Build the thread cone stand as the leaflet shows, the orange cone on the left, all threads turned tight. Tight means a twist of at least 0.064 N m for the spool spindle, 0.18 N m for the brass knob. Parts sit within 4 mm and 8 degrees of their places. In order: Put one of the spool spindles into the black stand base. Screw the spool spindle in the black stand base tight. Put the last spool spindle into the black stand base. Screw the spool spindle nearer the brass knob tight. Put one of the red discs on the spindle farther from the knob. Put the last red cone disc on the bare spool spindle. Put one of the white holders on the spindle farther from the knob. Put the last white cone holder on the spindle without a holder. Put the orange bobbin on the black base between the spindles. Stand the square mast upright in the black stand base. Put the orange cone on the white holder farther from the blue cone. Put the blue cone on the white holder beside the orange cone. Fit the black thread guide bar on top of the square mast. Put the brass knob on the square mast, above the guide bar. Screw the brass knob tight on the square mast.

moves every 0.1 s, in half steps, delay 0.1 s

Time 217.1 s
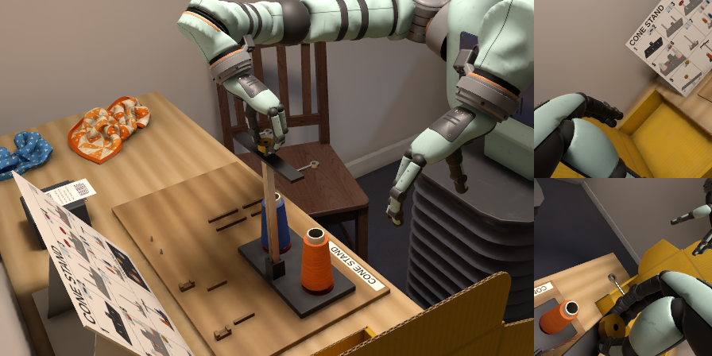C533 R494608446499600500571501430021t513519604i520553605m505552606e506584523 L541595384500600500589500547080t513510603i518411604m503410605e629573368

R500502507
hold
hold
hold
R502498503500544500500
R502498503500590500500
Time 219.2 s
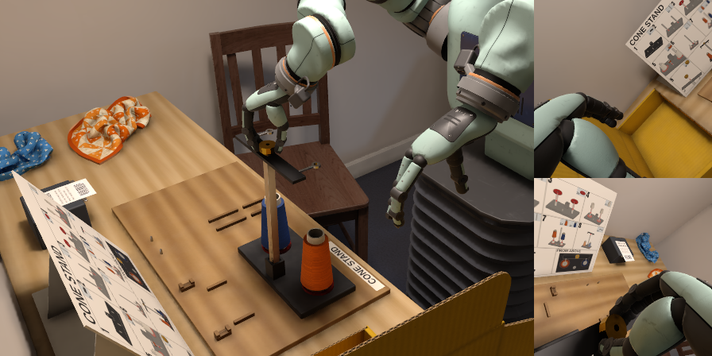C533 R493609446500600500413500549021t512519604i520553605m505552606e526551506 L541595384500600500589500547080t513510603i518411604m503410605e628573368

R503498501501520502500t500499500i500501500m500501500
R502498503t500499500i500501500m500501500
Rt500498500i500502500m500502500
R502498503500498500500t500498500i500503500m500503500
R502498503500490500500t500495500i500507500m500507500
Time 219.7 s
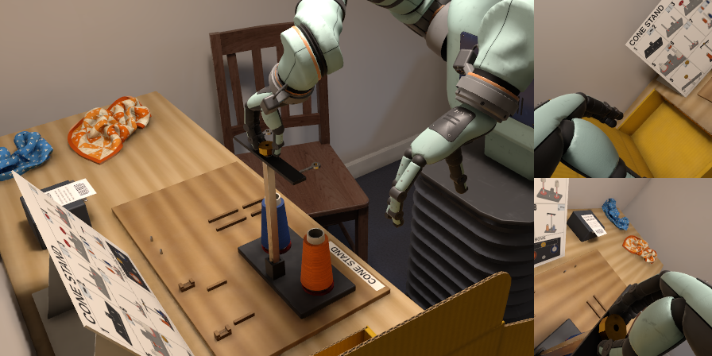C533 R493609446500600500436500577025t512517604i520554605m505554606e531553499 L541595384500600500589500547080t513510603i518411604m503410605e628573368

R500498504500454500500t501497500m500508499
R500496504499414498500t501500500m500506499
R503496505499394498500t501503500
R501496506498390501500
R499496503498392501500
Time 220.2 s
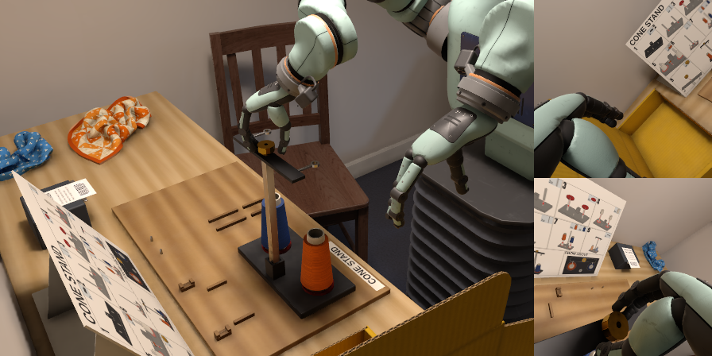C533 R493610446500600501405500531034t512515604i520561605m506562605e522551513 L541595384500600500589500546080t513510603i518411604m503410605e628573368

R501498502499392498500
R501498502499392498500
R499498503498392501500
R499498503498392501500
R500498504499392498500
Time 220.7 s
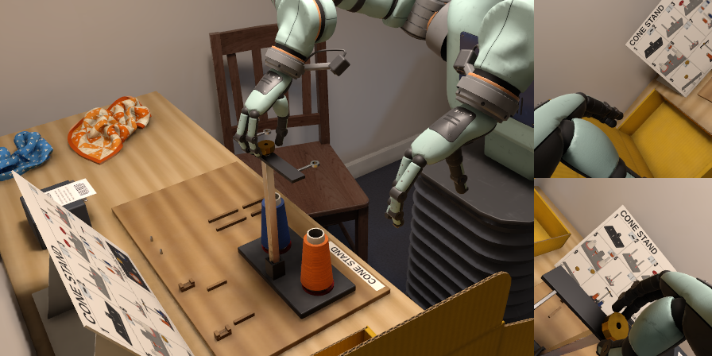C533 R494609446499600500425500433033t513517604i520561605m506562605e507565537 L541595384500600500589500547080t513510603i518411604m503410605e628573368

R499498503501392497500
R500500500499392498500
R500500500499392498500
R501500502500390500500t500503500i500497500m500497500
R503498501500390500500t500505500i500495500m500495500
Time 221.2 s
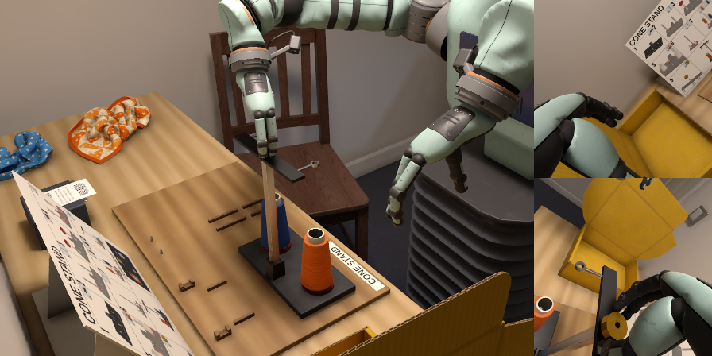C533 R493609446499600500508500400033t513517604i520561605m506562605e503582538 L541595384500600500589500547080t513510603i518411604m503410605e628573368

R503498501498398501500t500505500i500495500
R504498502498436501500t500505500i500494500m500495500
Rt500504500i500494500m500495500
Rt500501500i499499500m500499500
R503498505501500502500t500506499i499498499m500499499
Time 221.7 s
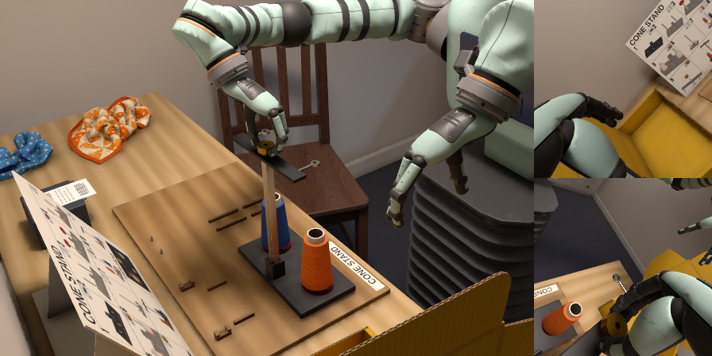C533 R493609446500600499578499437023t513520605i521555606m505557605e506584521 L541595384500600500589500547080t513510603i518411604m503410605e629573368

R502498503t501511497i499497498m500498498
Rt501512497i499495498m500496498
Rt501512497i499494498m500494498
R502496503500510500500t500510498i499493499
R502496503500546500500
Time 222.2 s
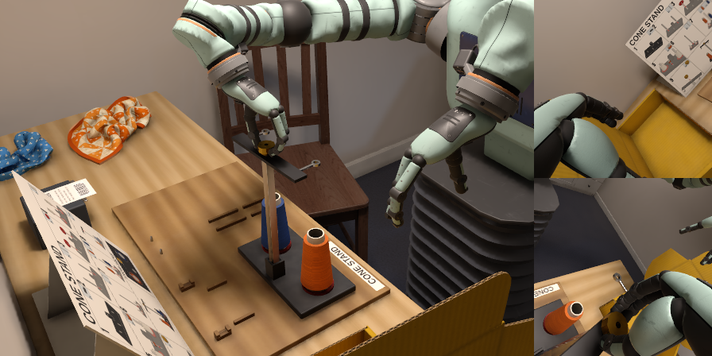C533 R493609446500600499578500437022t513522604i520556605m506557605e506584521 L541595384500600500589500547080t513510603i518411604m503410605e628573368

R500496504500580500500
R501498506500594500500
R501498506499598498500t503512497
R502498503497598499500
R503498501498598501500e503462530
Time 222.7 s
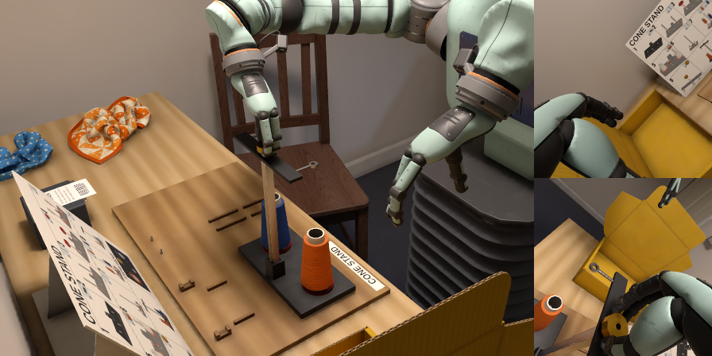C533 R493609447499600501520501402021t511522605i520555606m506556605e503583537 L541595384500600500589500547080t513510603i518411604m503410605e629573368

R503498501499598498500
R501498502499596498500
R501498502500596500500
R501498502500598500500
R501498502500598500500
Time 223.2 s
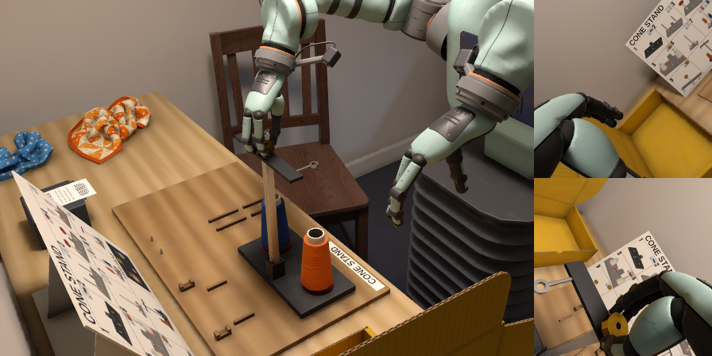C533 R493609446500600500433500425021t512522604i520555606m506556605e506569539 L541595384500600500589500547080t513510603i518411604m503410605e628573368

R501498502500598500500
R502498503500598500500
R502498503500598500500
R502498503500598500500
R504500502502598499500
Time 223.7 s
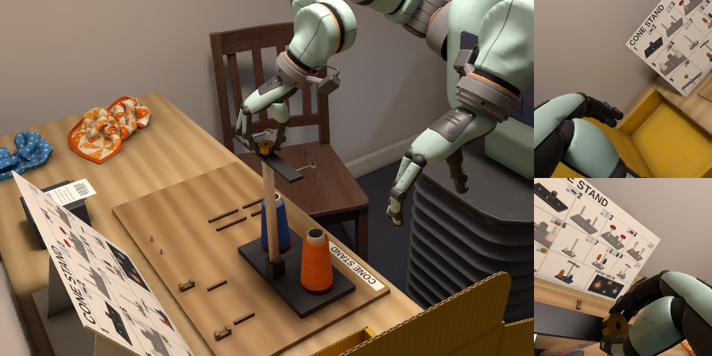C533 R493609446500600499400500509021t512522604i520555606m506556605e517554519 L541595384500600500589500547080t513510603i518411604m503410605e628573368

R504498502502598499500
R503498501500588500500t503508498i499496499m499497499
R503498501500552500500t501502500i500499500m500499500
Rt500499500i500501500m500501500
Rt500499500i500501500m501501500
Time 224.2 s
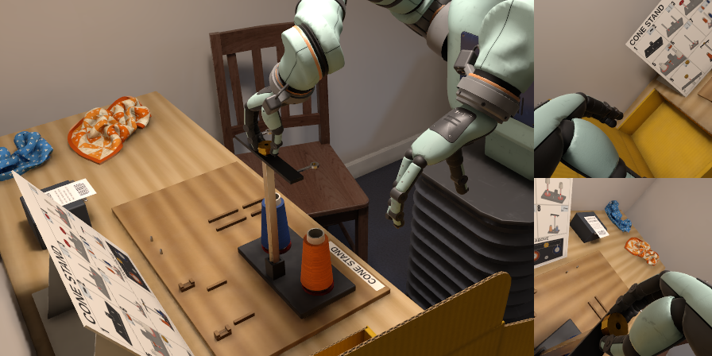C533 R493609446500600500434500575021t512522604i520555606m505556605e530553499 L541595384500600500589500547080t513510603i518411604m503410605e628573368

R501498506498498501500t500498500i500502500m500502500
R502498503t500498500i500503500m500503500
R501498502500488500500t500496500i500507500m500505500
R501498502502448499500t501497500i500505500m500503500
R502498503500410500500t501498500
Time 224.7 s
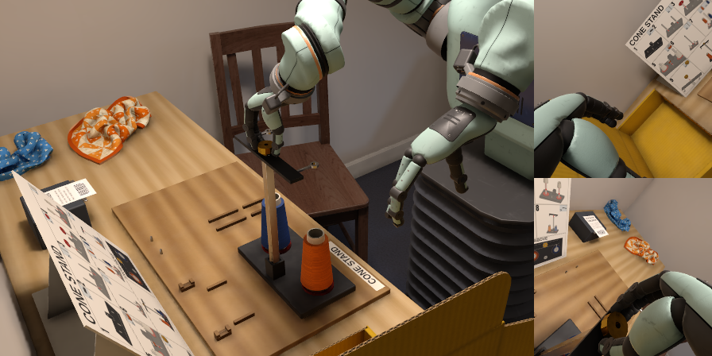C533 R493610446499600500433500574029t512518605i520559606m506560605e530552500 L541595384500600500589500547080t513510603i518411604m503410605e628573368

R501496506498394501500
R501496506499390498500
R500498504499392498500
R501498502498392501500
R501498502500392500500
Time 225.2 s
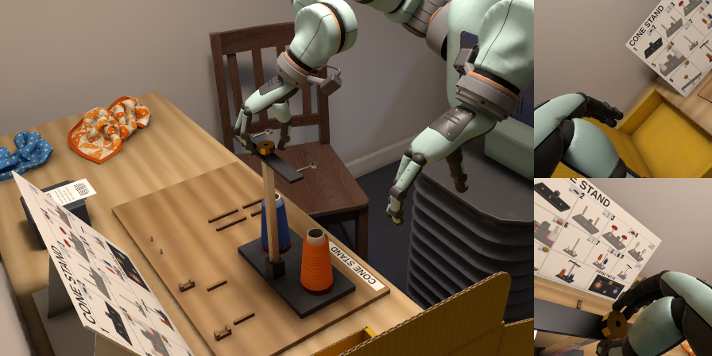C533 R494610446500600500400500498033t513517605i520562606m506562605e514555524 L541595384500600500589500546080t513510603i518411604m503410605e628573368

R499498503499392498500
R499498503499392498500
R500498504499390498500
R499498503499390498500
R498500501499392498500
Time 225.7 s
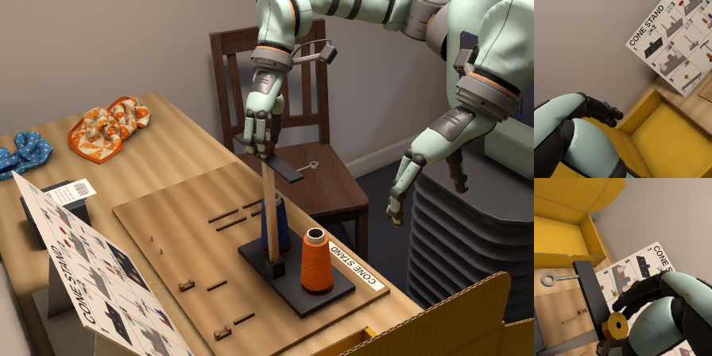C533 R494609446499600501461500408033t513517605i520562606m506562605e504573541 L541595384500600500589500547080t513510603i518411604m503410605e628573368

R500500500499392498500
R503498501499390498500t500505500i500495500m500497501
R503498501498390501500t500506500i500493500m500495501
R503498501498402501500t500506500i500493500m500495500
R504498502500442500500t500505500i500493500m500494500
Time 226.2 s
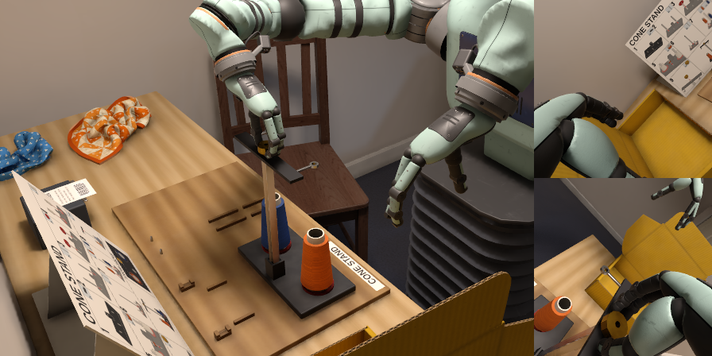C533 R493610446500600500559500419027t513520605i520559606m506560606e504585528 L541595384500600500589500547080t513510603i518411604m503410605e628573368

Rt500501499i499497499m500498499
R503496505501498502500t500505499i499496499m500497499
Rt500510497i499495498m500496498
Rt501513497i499494498m499495498
hold
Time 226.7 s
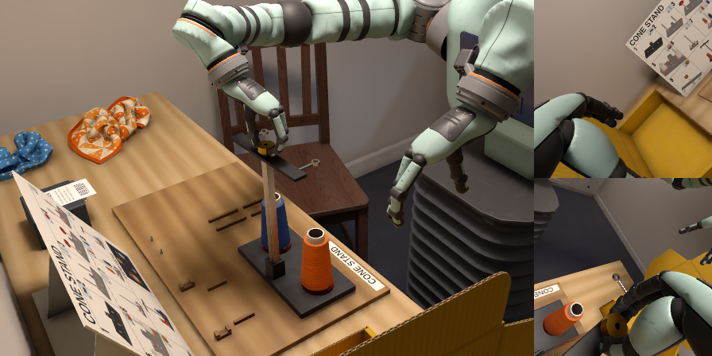C533 R493610446500600499578499437022t513521605i520555606m506556605e506584521 L541595384500600500589500547080t513510603i518411604m503410605e629573368

R501498502501526502500t501512497
R502498503501566502500
R501496506500590500500t501512497
R501496506497596499500
R502498503497598499500
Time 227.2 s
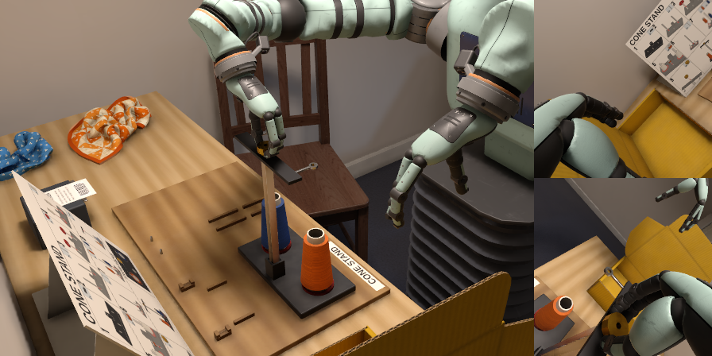C533 R493610446499600501554501416021t512522604i520555605m505556605e504585532 L541595384500600500589500547080t513510603i518411604m503410605e629573368

R504498502499598498500
R503498501499598498500
R501498502500596500500
R501498502500596500500e513450479
R501498502500598500500
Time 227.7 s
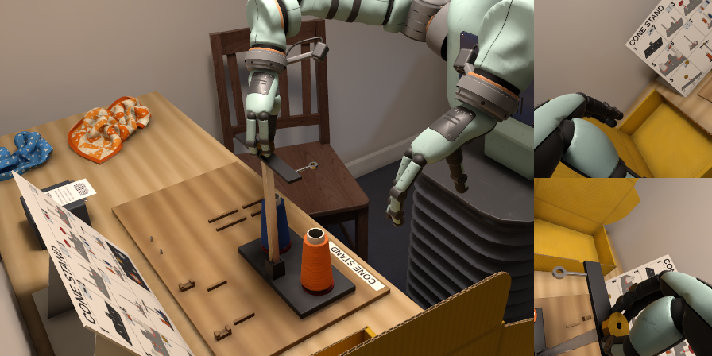C533 R493610446500600500465500407021t511522604i520555605m505556605e505573541 L541595384500600500589500547080t513510603i518411604m503410605e628573368

R501498502500600500500
R503498501500598500500
R504498502500598500500
R502498503500598500500
R502498503500598500500
